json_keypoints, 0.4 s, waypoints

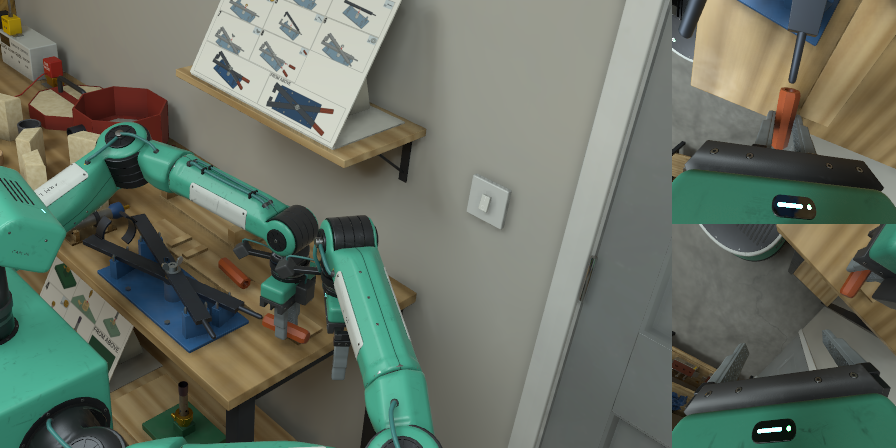R 501 -251 958, -1 1 -100, 64 77 0, 110. L 538 -92 879, 0 0 -100, 96 27 0, 25. Base. Camera -256 -941 1830, 62 58 -53, 72 -69 8
{"right": {"points": [501.8, -251.9, 1077.8, 459.0, -300.9, 957.9, 542.5, -201.3, 957.8]}, "left": {"points": [537.3, -92.0, 998.9, 559.5, -85.8, 879.0, 516.1, -97.9, 878.8]}, "base": [0.0, 0.0, 0.000]}

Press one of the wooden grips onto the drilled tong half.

{"right": {"points": [501.8, -251.7, 1077.8, 459.1, -301.0, 957.9, 542.6, -201.3, 957.7]}, "left": {"points": [534.7, -83.9, 999.3, 552.1, -79.1, 879.4, 518.2, -88.5, 879.3]}}
